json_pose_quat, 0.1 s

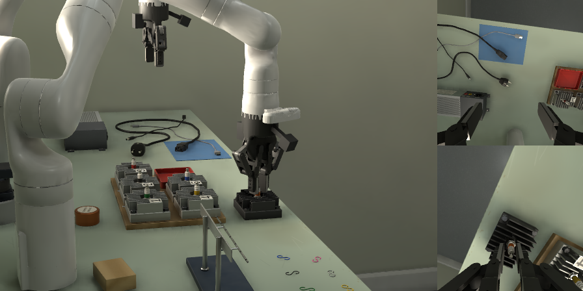R 518 -135 68, 0 0 -100, -94 -34 0, 19. L 432 357 260, 0 0 -100, 0 -100 0, 85. Camera -68 -1459 511, 34 91 -25, 94 -35 1
{"right": {"position": [0.518, -0.135, 0.068], "rotation": [0.003, -0.819, 0.574, 0.000], "gripper": 0.019}, "left": {"position": [0.432, 0.357, 0.260], "rotation": [0.000, 1.000, 0.000, 0.000], "gripper": 0.085}}

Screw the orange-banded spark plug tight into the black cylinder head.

{"right": {"position": [0.516, -0.136, 0.067], "rotation": [-0.002, -0.893, 0.451, -0.001], "gripper": 0.024}}
